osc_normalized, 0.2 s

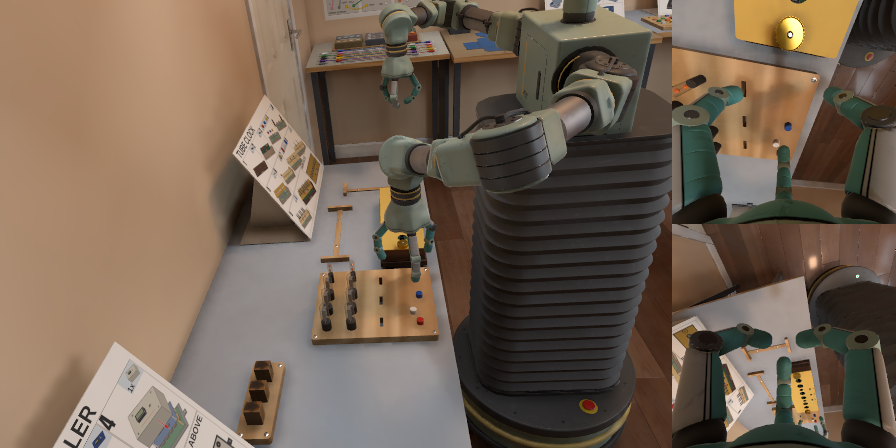R 395 -322 201, 0 0 -100, -71 71 0, 30, tips 0 -23 132, 20 11 133, -20 11 133. L 409 278 78, 0 0 -100, -77 -64 0, 102, tips 0 57 147, 51 -29 147, -52 -30 147. Base. Camera 441 1134 732, 11 -83 -54, -99 -6 -11

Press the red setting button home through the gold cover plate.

[0.003, -0.010, -0.002, 0.000, 0.000, 0.000, 0.58, 0.000, 0.000, 0.000, 0.000, 0.000, 0.000, 0.000, 0.000, 0.000, -0.006, 0.067, -0.001, 0.000, 0.002, 0.052, -0.32, 0.000, -0.015, 0.000, -0.015, 0.005, 0.000, 0.014, 0.014, 0.000, 0.000, 0.000, 0.000]
